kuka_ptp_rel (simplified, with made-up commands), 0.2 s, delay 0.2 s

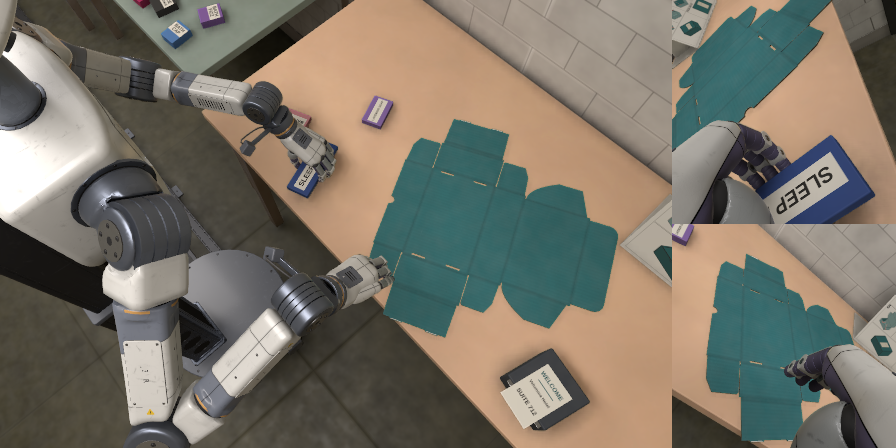R joints -44 29 51 144 57 -77 -1, 278 -408 1020, 0 0 -100, 100 0 0, 96, tips 15 -12 123, 21 106 124, 4 106 125, -13 107 122, -28 104 102. L joints 28 15 -61 96 39 -61 -12, 421 -81 850, 0 0 -100, -32 95 0, 54, tips 16 -10 124, 21 -79 125, 4 -79 125, -13 -79 122, -28 -76 109. Torso joints 811. Camera 140 -618 1933, 20 33 -92, 75 -66 -7

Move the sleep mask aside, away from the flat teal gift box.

R: PTP_REL {A1 -0.02, A2 -0.01, A3 0.05, A4 -0.13, A5 0.10, A6 0.07, A7 -0.13}
L: PTP_REL {A1 -4.07, A2 5.73, A3 3.84, A4 5.28, A5 -3.32, A6 0.37, A7 5.89}
L: GRIP(40.0)
